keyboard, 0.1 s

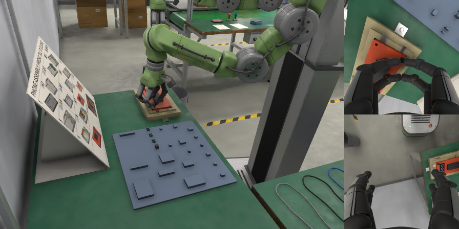R -51 324 1181, 0 100 0, 12 0 -99, 126, tips 18 -74 147, 18 74 147, -18 74 147, -18 -74 147. L -56 498 840, -10 99 8, -64 0 -77, 5, tips 18 11 131, 18 -10 132, -18 -7 130, -18 6 130. Camera 537, 2 54 84, 100 -5 0

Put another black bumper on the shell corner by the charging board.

L> f1 w1 x5
